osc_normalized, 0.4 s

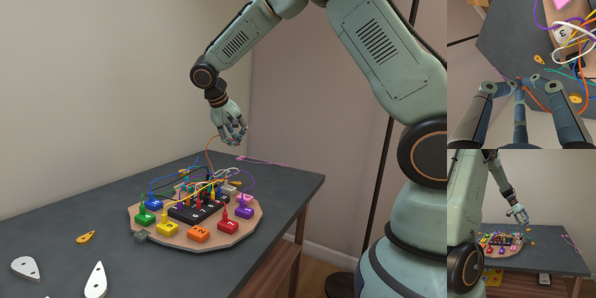R 455 -145 943, -11 -53 -84, 91 29 -30, 2, tips 0 -6 143, 10 2 144, -10 2 144. Base. Camera 34 569 1143, 53 -80 -27, -83 -56 3

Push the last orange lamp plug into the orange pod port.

[0.020, 0.307, 0.049, 0.000, -0.305, -0.351, 0.66, 0.000, -0.009, 0.009, -0.006, 0.000, -0.006, 0.000, 0.000, 0.000, 0.000, 0.000, 0.000]
